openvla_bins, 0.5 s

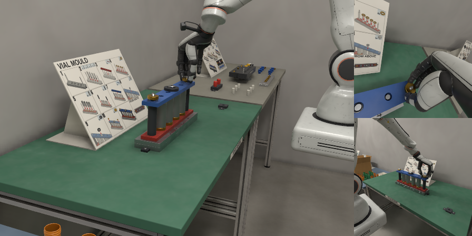R 40 -164 1536, -7 95 30, -42 -30 86, 25, tips 20 42 176, 30 89 179, 5 87 178, -18 81 173, -39 83 155. Base. Camera 480, 5 -95 -30

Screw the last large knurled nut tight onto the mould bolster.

128 128 128 123 196 150 19 128 128 128 128 128 128 128 128 128 128 128 128 128 128 128 128 128 128
